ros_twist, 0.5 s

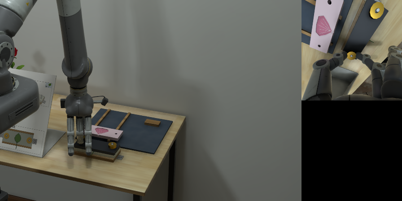R 429 -14 824, 0 1 -100, -83 -56 0, 22, tips 0 -25 176, 30 111 168, 0 21 178, -30 109 169. Camera -827 -979 1801, 78 42 -47, 48 -88 2

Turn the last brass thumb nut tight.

twist: {linear: {x: 0.000, y: 0.000, z: 0.000}, angular: {x: -0.01, y: 0.00, z: -1.61}}
gripper: {position: 0.009}
thumb: {thumb_x: 0.000, thumb_y: -0.018, thumb_z: 0.005}
index: {index_x: 0.000, index_y: -0.001, index_z: 0.001}
middle: {middle_x: 0.000, middle_y: 0.026, middle_z: 0.010}
ring: {ring_x: 0.000, ring_y: -0.001, ring_z: 0.000}
